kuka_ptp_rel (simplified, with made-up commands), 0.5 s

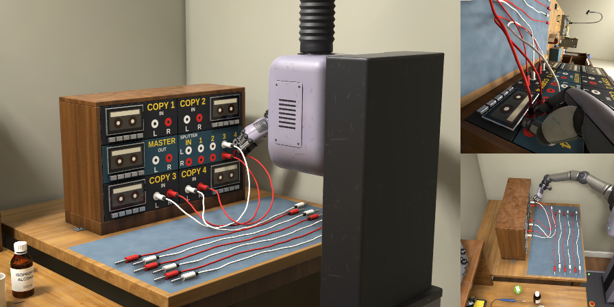R joints 96 51 43 42 7 -62 -157, 616 -369 951, 68 6 -73, -8 100 0, 0, tips 19 36 103, 13 55 105, 5 38 52, -9 37 47. Torso joints 820. Base. Camera -802 1023 1334, 71 -68 -19, -69 -72 0

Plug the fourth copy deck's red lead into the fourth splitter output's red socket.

PTP_REL {A1 6.32, A2 6.74, A3 -2.49, A4 12.62, A5 -3.51, A6 5.43, A7 -0.21}
SET_thumb({thumb_x 0.4, thumb_y -13.8, thumb_z 4.7})
SET_index({index_x -1.9, index_y 15.7, index_z 4.1})
SET_base({forward 0.2, left 0.1, turn_left 0.04})
